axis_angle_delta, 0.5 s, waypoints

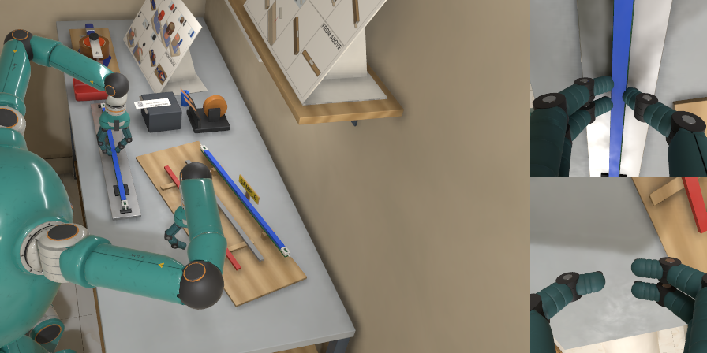R 401 -228 109, 0 -1 -100, 87 -49 1, 22, tips 0 -21 130, 12 19 131, -12 19 131. L 416 304 33, -5 4 -100, 96 -26 -5, 8, tips 0 12 145, 12 -12 147, -12 -12 147. Base. Camera -171 -1181 1310, 48 60 -64, 84 -53 13

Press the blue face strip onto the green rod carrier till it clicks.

right position: 0.0 0.0 0.0; gripper: 2.3; thumb: 0.0 0.0 0.0; index: 0.0 0.0 0.0; middle: 0.0 0.0 0.0
left position: 0.0 0.0 0.3; gripper: 0.0; thumb: 0.0 -0.4 -0.2; index: 0.0 0.4 -0.1; middle: 0.0 0.3 -0.1
base: 0.0 0.0 0.0
